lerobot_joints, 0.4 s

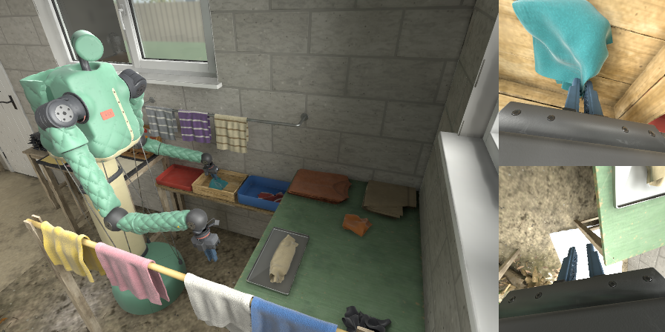R joints 19 6 0 92 3 -97 -90, 819 -300 938, 24 -4 -97, 97 0 24, 18. L joints -30 14 22 97 11 -64 -107, 298 619 651, 9 24 -96, -100 3 -9, 9. Torso joints 944. Base. Camera 1377 -1058 1974, -36 77 -53, 92 39 -6
{"right_j1.pos": 19.5, "right_j2.pos": 5.5, "right_j3.pos": -0.3, "right_j4.pos": 91.6, "right_j5.pos": 3.5, "right_j6.pos": -96.8, "right_j7.pos": -90.0, "right_grip.pos": 16, "left_j1.pos": -30.0, "left_j2.pos": 14.1, "left_j3.pos": 22.3, "left_j4.pos": 96.9, "left_j5.pos": 11.0, "left_j6.pos": -64.0, "left_j7.pos": -107.1, "left_grip.pos": 8, "t1.pos": 944.0, "forward.pos": 0.0, "left.pos": 0.0, "turn_left.pos": 0.0}

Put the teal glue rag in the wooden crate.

{"right_j1.pos": 19.5, "right_j2.pos": 5.5, "right_j3.pos": -0.3, "right_j4.pos": 91.6, "right_j5.pos": 3.5, "right_j6.pos": -96.8, "right_j7.pos": -90.0, "right_grip.pos": 16, "left_j1.pos": -29.7, "left_j2.pos": 14.3, "left_j3.pos": 22.2, "left_j4.pos": 95.7, "left_j5.pos": 9.9, "left_j6.pos": -68.2, "left_j7.pos": -106.5, "left_grip.pos": 6, "t1.pos": 943.4, "forward.pos": 0.0, "left.pos": 0.0, "turn_left.pos": 0.0}
